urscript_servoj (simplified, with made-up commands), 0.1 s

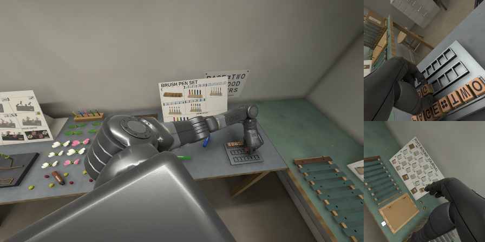R joints -7 119 22 99 109 -63 21, 444 -413 479, 0 0 -100, 100 0 0, 96, tips 15 -12 123, 21 106 124, 4 106 125, -13 107 122, -28 104 102. L joints 47 15 -28 47 69 -90 -112, 531 160 35, 17 -10 -98, 43 90 -1, 11, tips 15 -29 124, 16 -65 125, 7 -45 63, -10 -42 56, -22 -42 51. Torso joints 381. Base. Head 57 48. Camera 36 64 671, 36 55 -75, 83 -55 0
right: servoj([-0.1241, 2.0825, 0.3855, 1.7252, 1.8945, -1.0910, 0.3662])
right: rq_move(0)
right: set_thumb([0.015, -0.012, 0.123])
right: set_index([0.021, 0.106, 0.124])
right: set_middle([0.004, 0.106, 0.125])
right: set_ring([-0.013, 0.107, 0.122])
right: set_little([-0.028, 0.104, 0.102])
left: servoj([0.8205, 0.2686, -0.4808, 0.8163, 1.2058, -1.5733, -1.9534])
left: rq_move(226)
left: set_thumb([0.015, -0.029, 0.124])
left: set_index([0.016, -0.065, 0.125])
left: set_middle([0.007, -0.045, 0.063])
left: set_ring([-0.010, -0.042, 0.056])
left: set_little([-0.022, -0.042, 0.051])
set_torso([0.381])
set_base([0.000, 0.000, 0.0000])
set_head([0.9872, 0.8451])

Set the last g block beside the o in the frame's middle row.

left: servoj([0.8101, 0.2835, -0.4721, 0.8785, 1.2083, -1.5892, -1.8993])
left: rq_move(218)
left: set_thumb([0.015, -0.027, 0.124])
left: set_index([0.016, -0.066, 0.125])
left: set_middle([0.007, -0.045, 0.064])
left: set_ring([-0.010, -0.041, 0.056])
set_base([0.000, 0.000, -0.0001])
